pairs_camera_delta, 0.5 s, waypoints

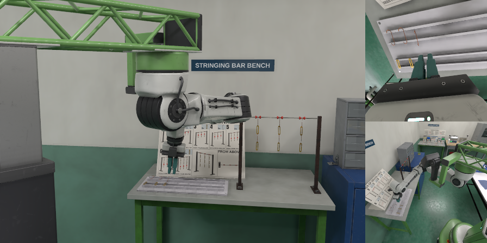R -46 213 1602, -9 97 24, 99 11 -10, 10. Base. Camera 1337, 0 -99 -14

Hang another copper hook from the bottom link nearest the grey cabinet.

position x=-21 y=+26 z=+29 rotation rx=-1.0 ry=-0.8 rz=+0.3 | base forward=+0 left=+0 turn_left=+0.0
